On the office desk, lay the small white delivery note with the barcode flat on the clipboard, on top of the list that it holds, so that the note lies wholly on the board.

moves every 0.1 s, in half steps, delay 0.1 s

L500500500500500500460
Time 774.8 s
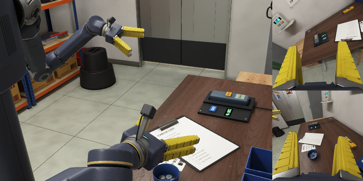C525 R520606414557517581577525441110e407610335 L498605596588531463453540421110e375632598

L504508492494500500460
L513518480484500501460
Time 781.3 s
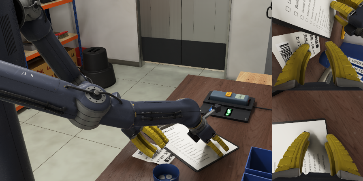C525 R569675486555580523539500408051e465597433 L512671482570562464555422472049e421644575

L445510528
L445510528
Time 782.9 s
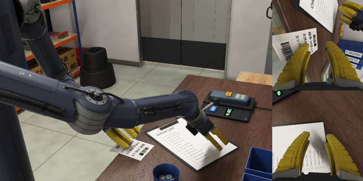C525 R566663484556580523538500407060e470592414 L488668495575554462548416476051e395639590

R460418450 L436498544487500475500
R455434434 L434504547485500473500
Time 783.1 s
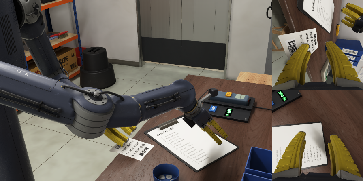C525 R562653480556580523538500407080e471587403 L482667499579547460542412479051e384636594

R453446424 L438512544487500473500
R451454418 L457530528489498476500
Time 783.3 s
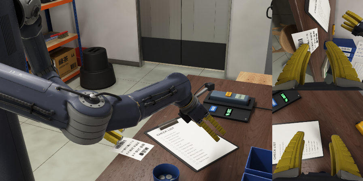C525 R557647473556580523538500408080e470585391 L476668503583537458534407484051e370633595

R451456418 L477550513491498480500
R451458418 L498556502493500484500
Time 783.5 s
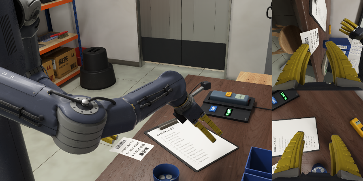C525 R552642464556579523538500408080e467582380 L472671506586529457526404487051e356635585

R451458418 L510548494494500488500
R451458418 L523528487
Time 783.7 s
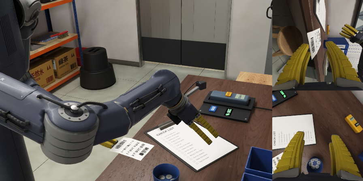C525 R547637456556579523538500408080e464579370 L472677506587523456520403490051e348638568

R451456416 L535510481
R453458418 L543498482
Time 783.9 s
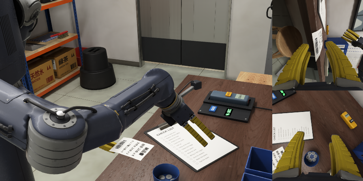C525 R542633447556579523538500408080e460576360 L475679504587521456519402491051e350641565

R453462424e457464422 L537496479500500500500
R464470441 L523498487
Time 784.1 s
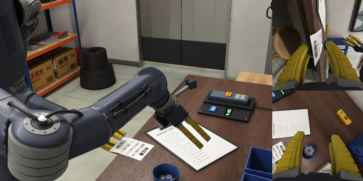C525 R537628439556580523538500408080e455573352 L479679502587521456519402491051e356642568

R477480461
R489490482 L502500500
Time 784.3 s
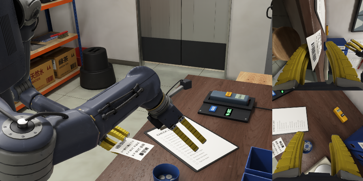C525 R534625434556580523538500408080e452571347 L481679501587521456519402491051e358643569

R496496494
hold
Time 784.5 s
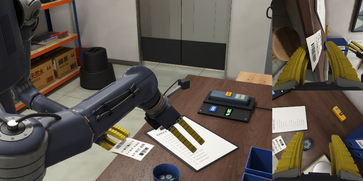C525 R533624432556580523538500408080e452570347 L481679501587521456519402491051e358643569

hold
L496500502
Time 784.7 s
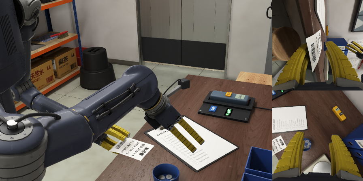C525 R533624432556580523538500408080e452570347 L481679501587521456519402491051e358643569

L492500504500500500460
L492500504500500500460
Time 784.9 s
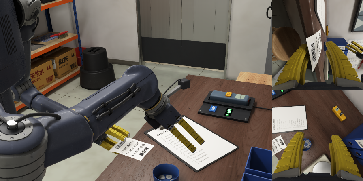C525 R533624432556580523538500408080e452570347 L481679501587521456519402491051e357642569

L498500502500500500460
hold
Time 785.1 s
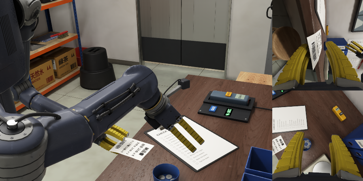C525 R533624432555580523538500408080e452570347 L480679502587521456519402491046e357642569

L500500500500500500461
hold
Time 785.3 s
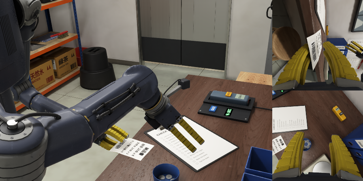C525 R533624432555580523538500408080e452570347 L480679502587521456519402491021e357642569

hold
hold
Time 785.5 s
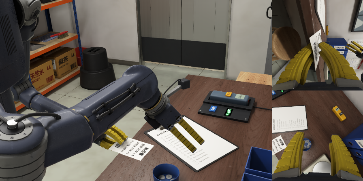C525 R533624432555580523538500408080e452570347 L480679502587521456519402491005e357642569

L502494498
L508474496
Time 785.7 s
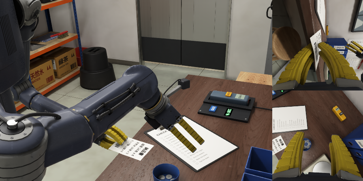C525 R533624432556580523538500408080e452570347 L480679501587521456519402491005e357642569

L516450493500500498500
L522430489498500498500
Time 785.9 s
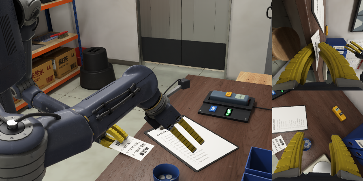C525 R533625432555580523538500408080e452570347 L482674501587520456518402491005e362641576

L525416487498500498500
L529412487
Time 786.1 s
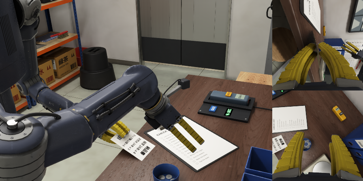C525 R533625432555580523538500408080e452570347 L485665499588520456518402491005e370640583

L535414487500502498500
L547422488500504498500
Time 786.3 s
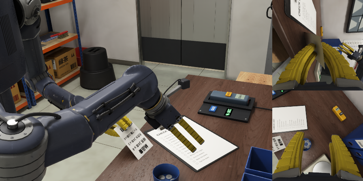C525 R533624432555580523538500408080e452570347 L488656498588519456517402491005e379639589

L559432488500506498497
L576448491500510500500
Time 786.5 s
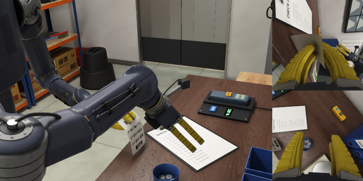C525 R533624432555580523538500408080e452570347 L494648497587519454516402491005e389638592

L590464494500514502500
L600484498502516504508
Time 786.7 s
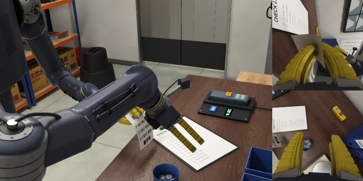C525 R533624432555580523538500408080e452570347 L503644496584519450516402490001e403635596

L602498498504516504500
L604508500504516504500
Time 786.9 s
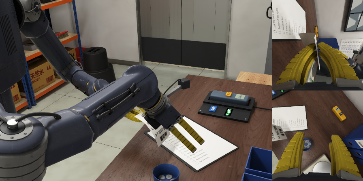C525 R533624432555580523538500408080e452570347 L514644496581521446517402488003e416631598

L604510500504518504500
L602512502504518506500
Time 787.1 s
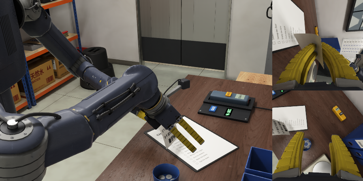C525 R533624432555580523538500408080e452570347 L525645496577522441517403486003e428626600

L602512502504518506500
L600512502504516506500
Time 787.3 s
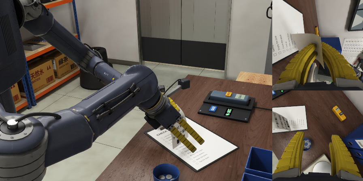C525 R533624432555580523538500408080e452570347 L536646496573524436518403484003e440620600

L594510502504514504500
L572506503502512504500
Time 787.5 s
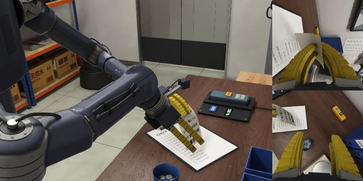C525 R533625432555580523538500408080e452570347 L546647496570526433519403482003e450614599

L548504502502508502500
L522502503502504502500
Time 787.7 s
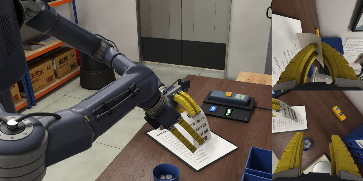C525 R533624432555580523538500408080e452570347 L552648496567527431519404481003e456610598

L506502500
hold
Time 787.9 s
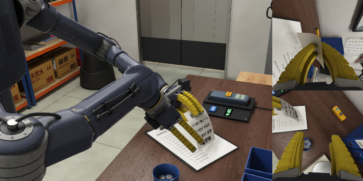C525 R533624432555580523538500408080e452570347 L553648496566527431519404481003e457609598

hold
hold
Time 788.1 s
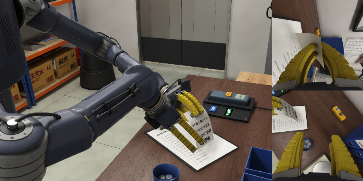C525 R533624432556580523538500408080e452570347 L553648496566528431519404480003e457609598

hold
hold
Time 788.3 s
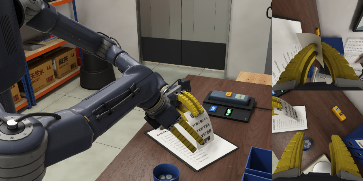C525 R533624432556580523538500408080e452570347 L553648496566528431519404480003e457609598

L494520506504500502500
L487540514506500504500
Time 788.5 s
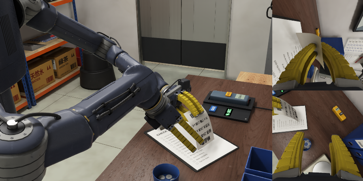C525 R533624432556580523538500408080e452570347 L552649496566529431520404479003e457609598

L479548523510500510500
L473546529513500515500
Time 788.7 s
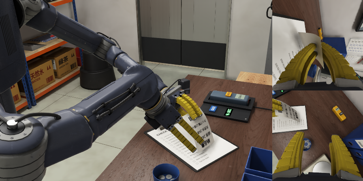C525 R533624432556580523538500408080e452570347 L550655499565533432523406477003e456608600

L473542529517500515500
L475546523519500517500
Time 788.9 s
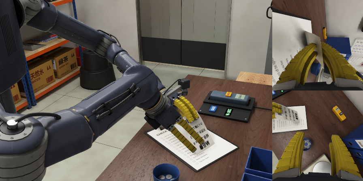C525 R533624432555580523538500408080e452570347 L547659502564540434528408471003e457604602

L481546517519500519500
L487546516519500519500
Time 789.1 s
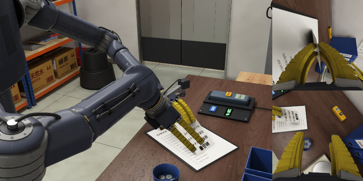C525 R533625432555580523538500408080e452570347 L545664504561549437534413465003e461599603

L490546512517502519500
L492540508515502517500
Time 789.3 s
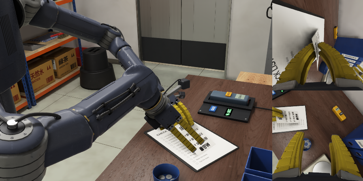C525 R533624432555580523538500408080e452570347 L544669505557556440539417460003e465595602

L496524504512500510500
hold
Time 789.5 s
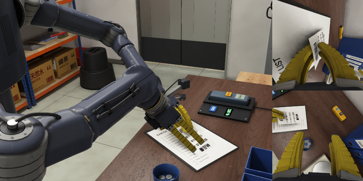C525 R533625432555580523538500408080e452570347 L543672506555561443542421456003e468593601

hold
hold
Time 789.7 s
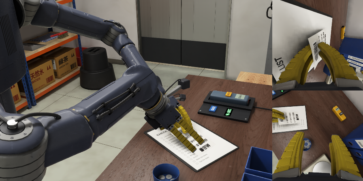C525 R533624432555580523538500408080e452570347 L543672506555561443542421456003e468592601

L504494496506500506540
L506488492514500513540
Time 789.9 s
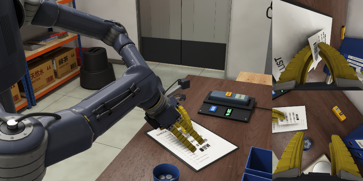C525 R533624432556580523538500408080e452570347 L543672506554563444544422455003e470591600

L508482490517500517540
L506484492517500517540
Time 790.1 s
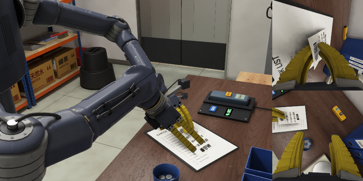C525 R533625432555580523538500408080e452570347 L544670504550569448548428450012e476584597

R500500500 L506484492517500517538
L506484492517502517500e558422456
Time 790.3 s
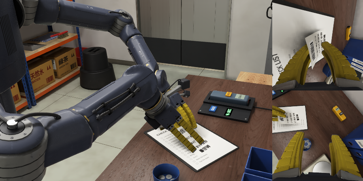C525 R533625432555580523538500408080e452570347 L545668504546575452552433446038e481577594

L508482492517502517500
L506484494517500517529
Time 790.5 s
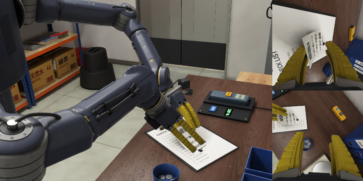C525 R533625432555580523538500408080e452570347 L546667503542580457555440442051e487569590

L494486504512500512500
L483490517506500506500
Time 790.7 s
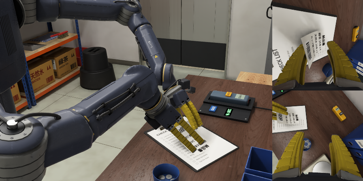C525 R533625432555580523538500408080e452570347 L546665503538584460558445439073e490563587

L477492525504500504500
L477492525
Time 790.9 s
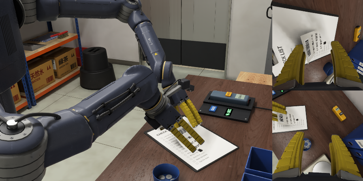C525 R533624432555580523538500408080e452570347 L543664506537584461558447439081e489562589

L477490523502500502500
L475486525
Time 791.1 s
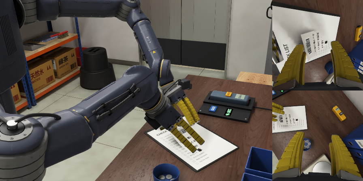C525 R533625432556580523538500408080e452570347 L541663509537585462559447439081e487561592

L469476531496500498500
L460466540492500492500
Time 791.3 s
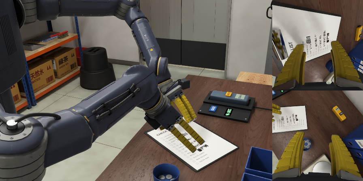C525 R533625432555580523538500408080e452570347 L538661511537584461558446439081e484560597

L450456554488500490500
L444446560484500487500
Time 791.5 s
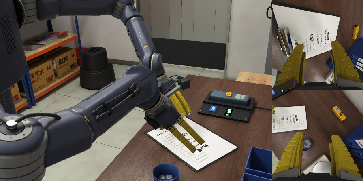C525 R533625432556580523538500408080e452570347 L533656517541581458556442441081e477560606

L440442562485502485500
L442444560485502485500
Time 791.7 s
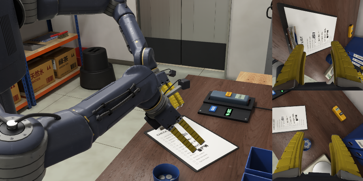C525 R533624432556580523538500408080e452570347 L526650524545577454553436444081e466559616

L454456546486500489500
L469470533490500494500
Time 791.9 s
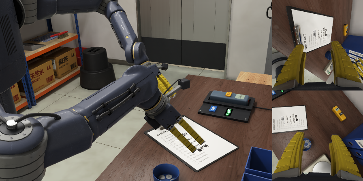C525 R533624432556580523538500408080e452570347 L521645529548573451550431448081e457558624

L485486515
L496496506
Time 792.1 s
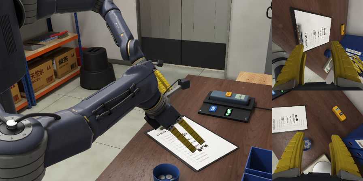C525 R533624432556580523538500408080e452570347 L519643531549571449549430449081e453558626

hold
hold
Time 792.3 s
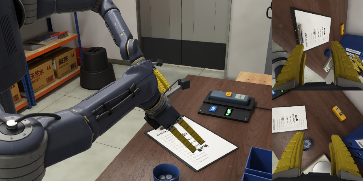C525 R533625432555580523538500408080e452570347 L519643531549571449549430449081e453558626

hold
hold
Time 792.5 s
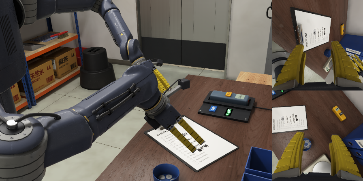C525 R533625432555580523538500408080e452570347 L519643531549571449549430449081e453557626

hold
hold
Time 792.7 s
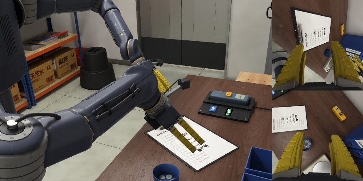C525 R533625432555580523538500408080e452570347 L519643531549571449549430449081e453557626

hold
hold
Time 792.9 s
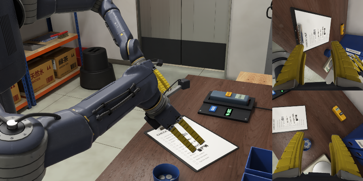C525 R533625432555580523538500408080e452570347 L519643531549571449549430449081e453557626

hold
hold
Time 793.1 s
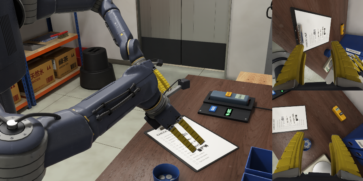C525 R533625432555580523538500408080e452570347 L519643531549571449549430449081e453557626

done
